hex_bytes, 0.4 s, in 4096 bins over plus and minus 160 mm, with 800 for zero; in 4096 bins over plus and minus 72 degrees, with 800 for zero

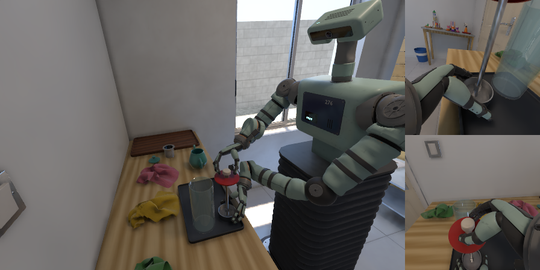R 64 382 550, -12 68 -72, -99 -1 16, 44, tips 13 11 105, 18 67 105, 4 67 105. L 67 567 549, -77 57 -28, -34 0 94, 81, tips 13 10 103, 17 -89 104, 3 -90 106. Base. Camera 592, -2 39 92, 100 6 0

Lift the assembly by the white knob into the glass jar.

83680880B9625A15ED75380080080080080080080080080080180671A800800800000800800800800800800800800800800800800
